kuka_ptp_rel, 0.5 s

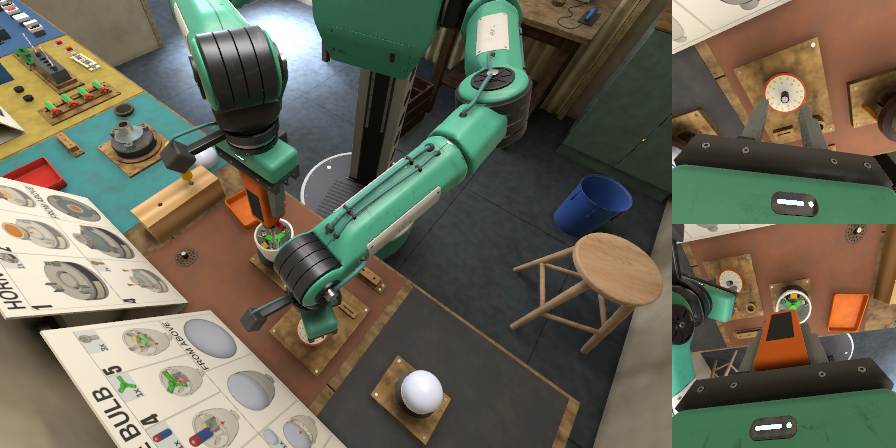R joints 100 -3 -88 46 -85 98 -117, 720 60 266, 1 -1 -100, -23 -97 1, 42. L joints 92 13 -111 42 107 -78 -18, 804 182 76, 1 1 -100, -70 -72 -1, 40. Torso joints 593. Base. Camera 958 278 657, -52 -21 -83, -43 90 3

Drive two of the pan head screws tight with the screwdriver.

R: PTP_REL {A1 0.40, A2 -0.03, A3 0.20, A4 0.02, A5 -0.09, A6 0.17, A7 -4.81}
R: GRIP(32.0)
L: PTP_REL {A1 -1.53, A2 -0.58, A3 0.23, A4 -1.03, A5 -0.65, A6 0.96, A7 -0.22}
